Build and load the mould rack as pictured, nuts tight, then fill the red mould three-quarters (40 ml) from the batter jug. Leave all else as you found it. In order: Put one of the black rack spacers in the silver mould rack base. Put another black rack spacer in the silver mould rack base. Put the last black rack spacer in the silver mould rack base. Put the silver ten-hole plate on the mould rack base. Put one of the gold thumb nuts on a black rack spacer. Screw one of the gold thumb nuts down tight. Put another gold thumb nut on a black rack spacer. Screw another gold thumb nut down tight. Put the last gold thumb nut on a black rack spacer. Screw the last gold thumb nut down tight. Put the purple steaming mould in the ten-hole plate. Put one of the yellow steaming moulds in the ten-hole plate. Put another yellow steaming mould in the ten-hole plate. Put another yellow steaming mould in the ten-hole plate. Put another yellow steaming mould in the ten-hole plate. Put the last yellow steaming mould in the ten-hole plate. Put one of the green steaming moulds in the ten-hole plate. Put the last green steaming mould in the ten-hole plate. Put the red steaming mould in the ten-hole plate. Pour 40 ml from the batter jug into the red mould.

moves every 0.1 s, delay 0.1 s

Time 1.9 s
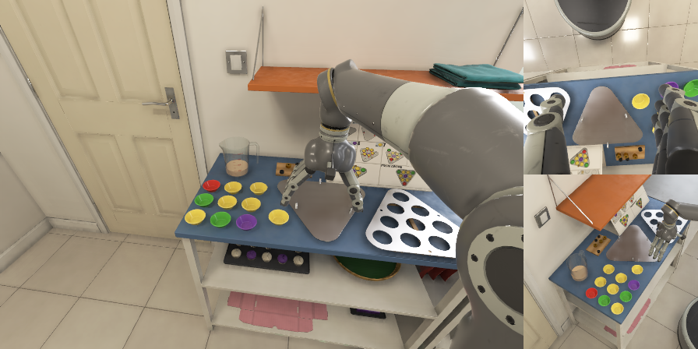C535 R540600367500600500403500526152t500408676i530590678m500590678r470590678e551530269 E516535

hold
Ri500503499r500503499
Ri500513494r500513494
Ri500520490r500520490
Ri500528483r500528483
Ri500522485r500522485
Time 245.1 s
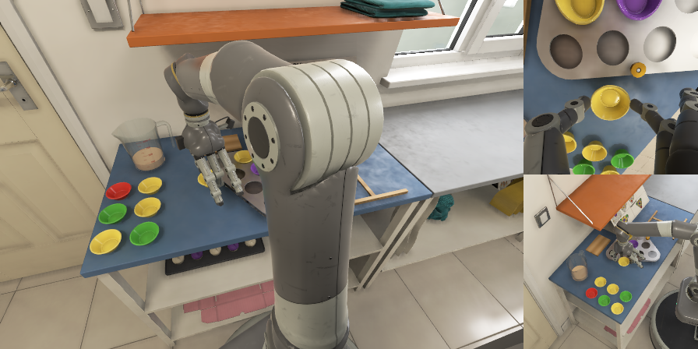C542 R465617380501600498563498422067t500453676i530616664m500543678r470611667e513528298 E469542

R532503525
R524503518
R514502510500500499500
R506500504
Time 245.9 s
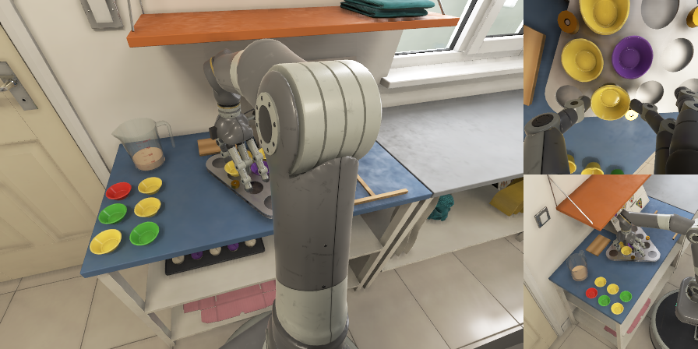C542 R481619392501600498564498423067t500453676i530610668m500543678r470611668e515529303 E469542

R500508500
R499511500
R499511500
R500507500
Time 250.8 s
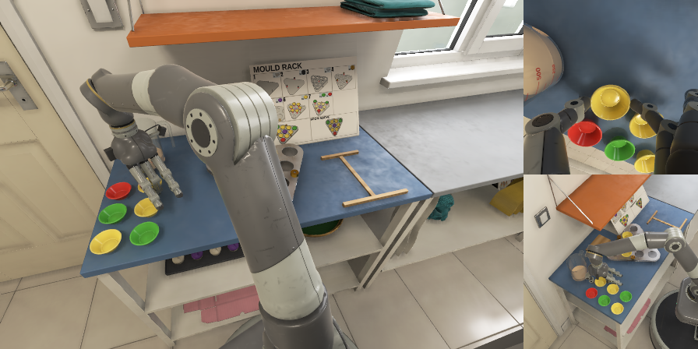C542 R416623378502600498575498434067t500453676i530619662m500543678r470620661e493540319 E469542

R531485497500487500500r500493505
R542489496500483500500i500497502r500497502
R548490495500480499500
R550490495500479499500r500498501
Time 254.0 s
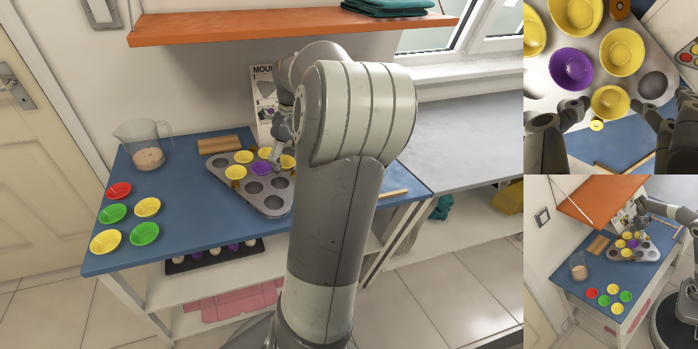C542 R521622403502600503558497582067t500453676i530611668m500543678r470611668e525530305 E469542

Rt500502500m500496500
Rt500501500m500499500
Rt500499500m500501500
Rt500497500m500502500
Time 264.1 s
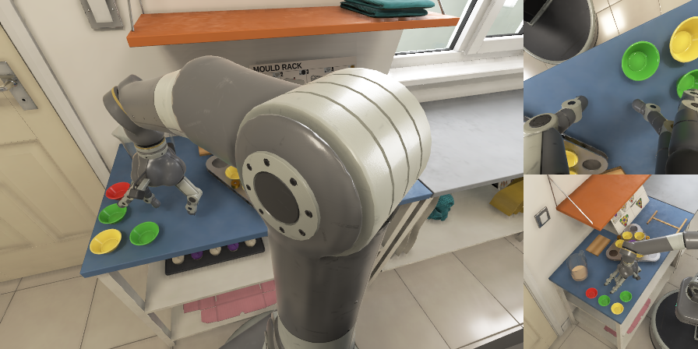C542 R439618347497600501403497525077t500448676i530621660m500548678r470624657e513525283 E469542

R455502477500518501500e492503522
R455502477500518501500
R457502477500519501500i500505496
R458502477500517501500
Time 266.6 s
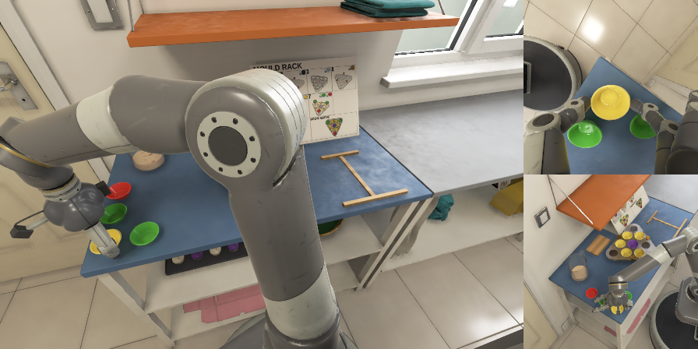C542 R406626328497600503426496567067t500454676i530625657m500544678r470624657e500531301 E469542

R501490500t500504499i500494505r500493506
R504480502500501500500i500496503r500493505
R515477507500503500500r500493505
R527480513500504500500t500503500i500502499m500495500r500494504
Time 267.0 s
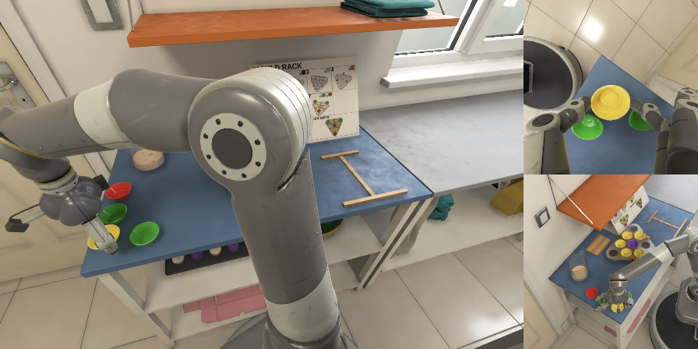C542 R409619330497600503427496568066t500454676i530614666m500544678r470615664e503529298 E469542

R538485518500506500500
R543490520499507500500
R545495522499507499500
R545499522500507499500i500499501r500499501
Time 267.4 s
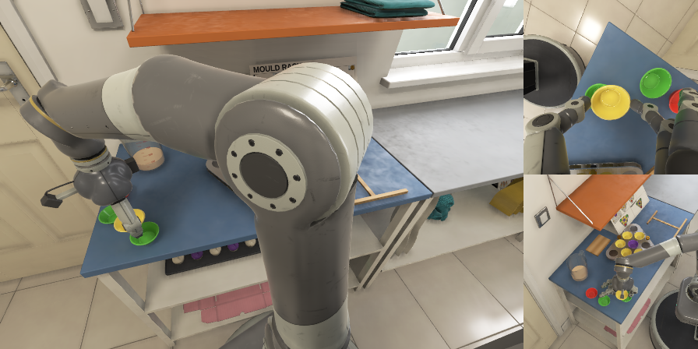C542 R426614339497600503434496575066t500454676i530617664m500544678r470612667e511526286 E469542

R546500522500507499500
R546499522500507499500
R546500522500507499500i500500499
R546500521500507499500
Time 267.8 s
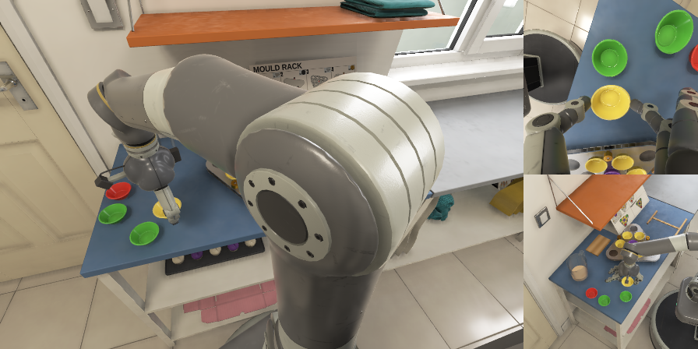C542 R447614349497600503442496581066t500454676i530615665m500544678r470611667e515525276 E469542

R546500522500507499500
R545500522500506500500
R546500522500506499500
R546499521500507499500
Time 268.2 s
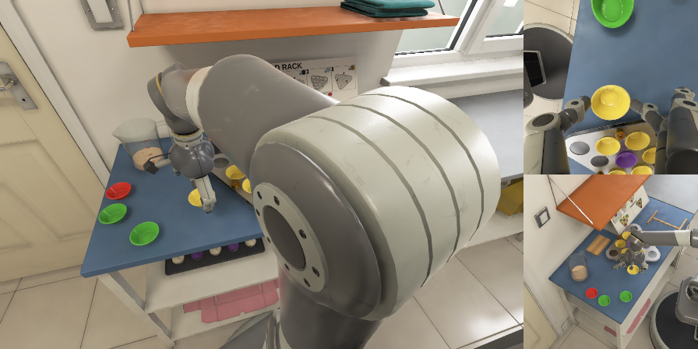C542 R467614359498600503450496587066t500454676i530611668m500544678r470611668e517525273 E469542

R545500521500507499500
R546500522500507499500
R546500522500507499500
R545500522500507500500
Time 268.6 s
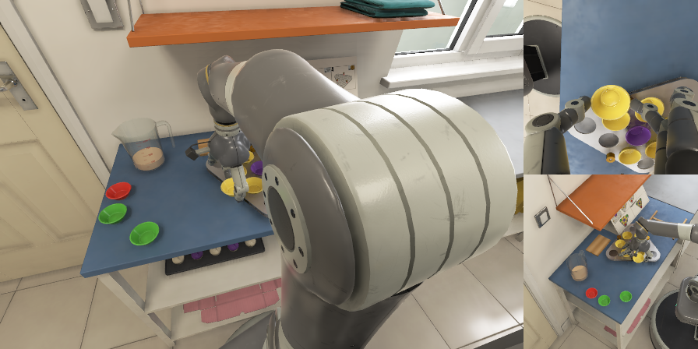C542 R487614368498600503460497592066t500454676i530611668m500544678r470611668e518524274 E469542

R545501522501507500500
R545503521501507499500
R543506520500507499500
R539509519500506499500
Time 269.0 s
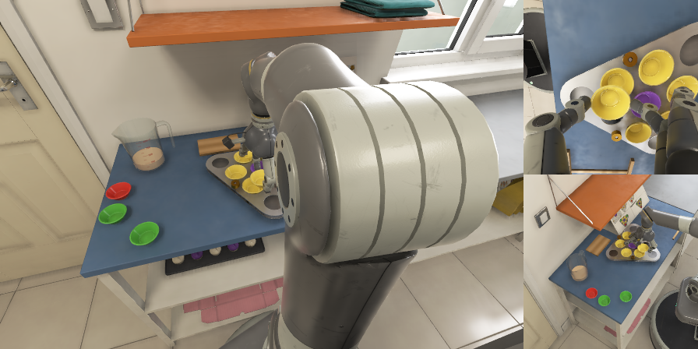C542 R506615378498600503470496595066t500454676i530611668m500544678r470611668e520525280 E469542

R530510514500504499500
R519508509501503500500
R510504504
hold
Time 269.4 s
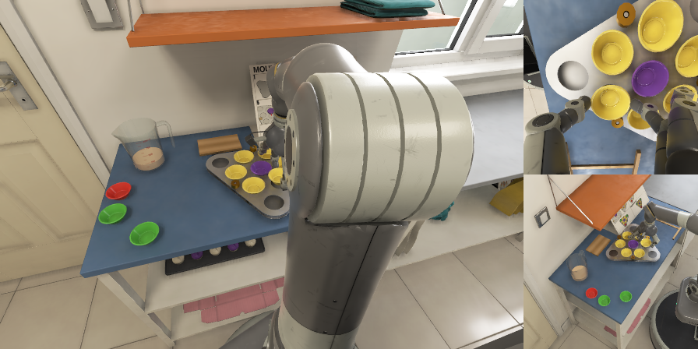C542 R516619383498600503475496597066t500454676i530611668m500544678r470611668e521525285 E469542

R499500500500500499500
hold
R500500500
R500500500
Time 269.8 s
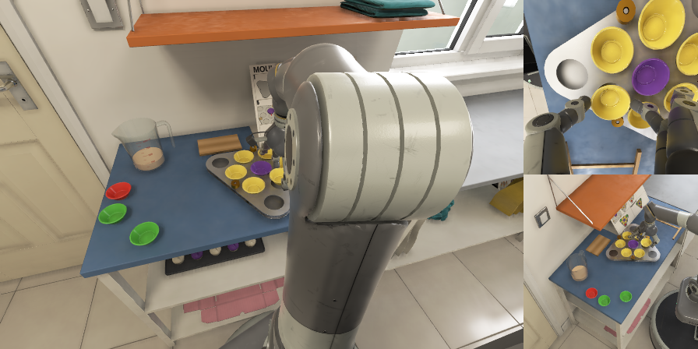C542 R516619383499600503475496597066t500454676i530611668m500544678r470611668e521525285 E469542

R499505500
R498509501
R499510501
R500509500
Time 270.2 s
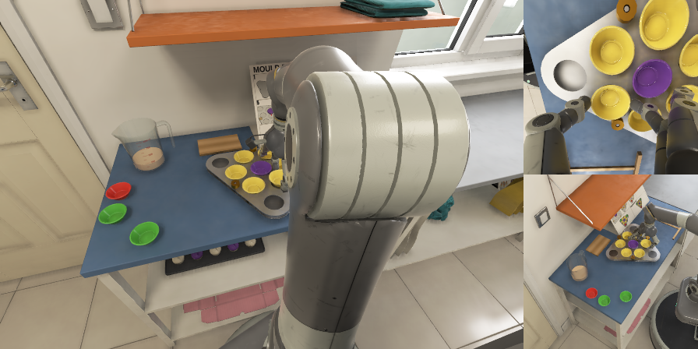C542 R515621383499600503475496597066t500454676i530611668m500544678r470611668e521525285 E469542

R500506500
Rt500502500i500505496m500496500
Rt500501500i500502499m500499500
Rt500499500i500501500m500501500
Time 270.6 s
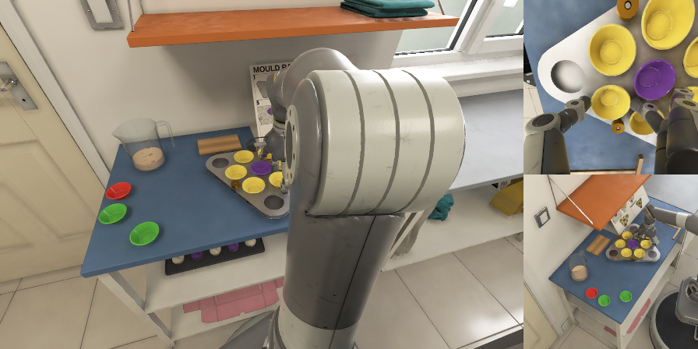C542 R515623383499600503475497597067t500454676i530611668m500544678r470611668e521525287 E469542

Rt500497500m500502500
Rt500496500m500503500
hold
hold
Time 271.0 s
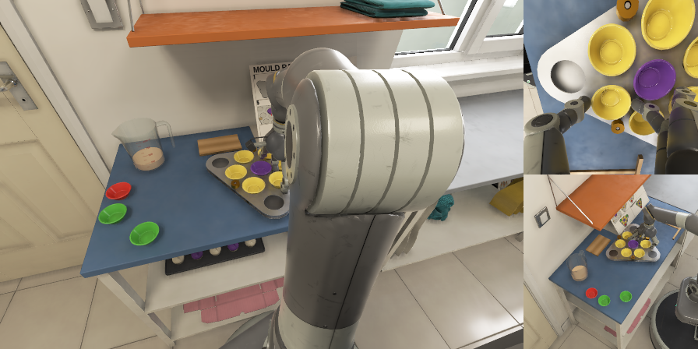C542 R515623383499600503475497597070t500454675i530610669m500547678r470611668e521525287 E469542

Rt500496501
R500500499t500494501m500501500
R498492498t500493501
R492484495501501500500t500494501m500501500
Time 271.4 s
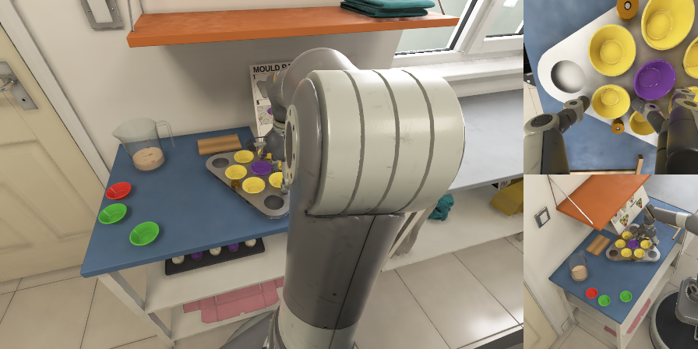C542 R515622383499600503475497597074t500451676i530610669m500548678r470611668e521525286 E469542

R477486488501503500500t500498500i500507495r500506496
R463493481500505500500t500501500i500511492r500510493
R455497477500507500500i500510492r500511492
R453498475500507500500i500509493r500507494
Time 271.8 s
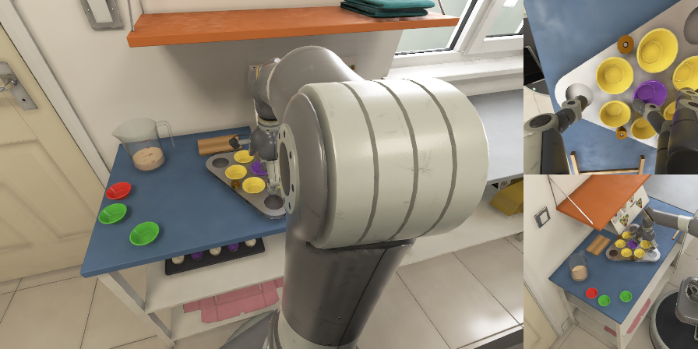C542 R504618377499600504480496598077t500448676i530617664m500548678r470618662e519525280 E469542

R453498474499506501500i500506495r500504496e493500484
R452498475499506501500r500503497
R452498475500507501500r500505496
R452499474500507501500i500501499
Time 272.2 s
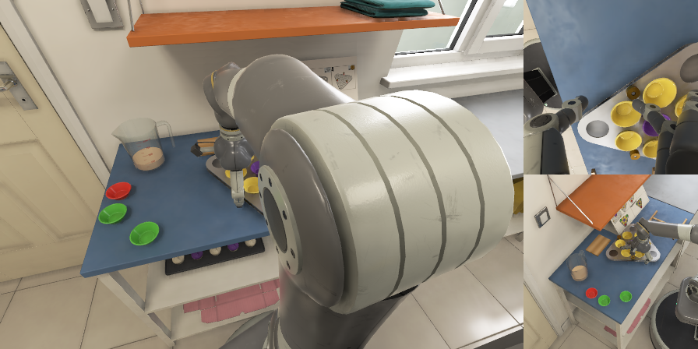C542 R483617365500600504491496599077t500448676i530624658m500548678r470620661e517525273 E469542

R453500475499507500500
R452501476499506500500r500501499
R452502475500506501500i500502498
R452503474500507501500i500502498
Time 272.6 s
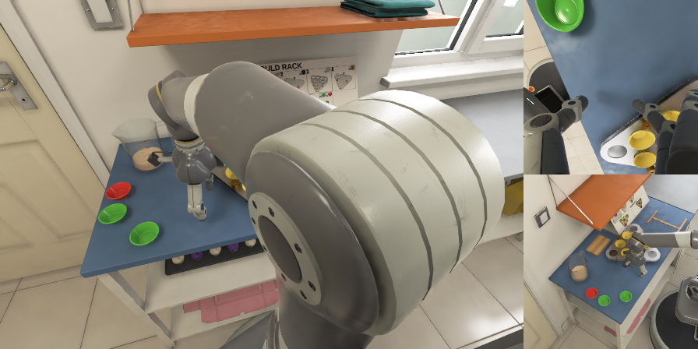C542 R459617352501600504503496600077t500448676i530623659m500548678r470625657e516525272 E469542

R452503475500507501500
R453504476500506501500
R454503476500506501500i500503497
R457503478499506501500
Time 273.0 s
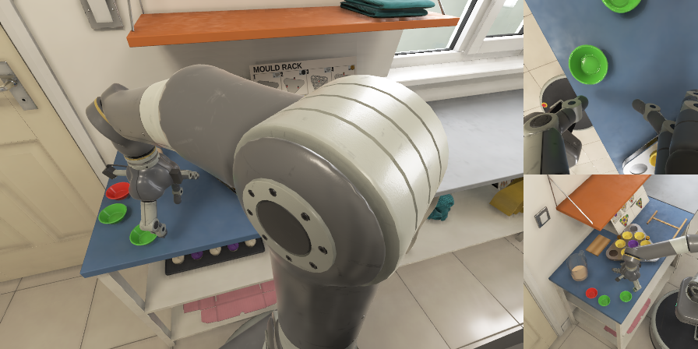C542 R441618342501600504512496599077t500448676i530623659m500548678r470625657e514525277 E469542

R466502482499504501500
R477502488500503501500
R489501494
hold
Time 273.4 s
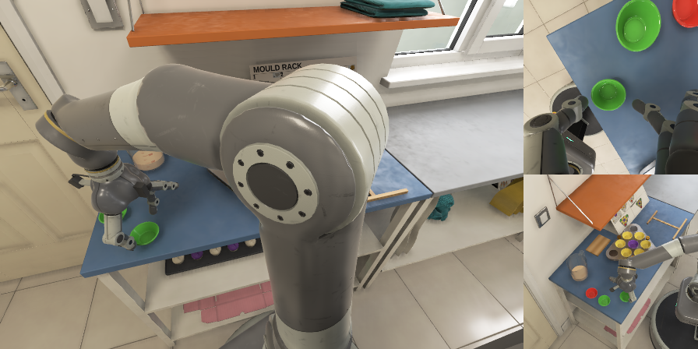C542 R428619335501600504518496598077t500448676i530622659m500548678r470625657e511526286 E469542

hold
hold
R500506500
R500513500
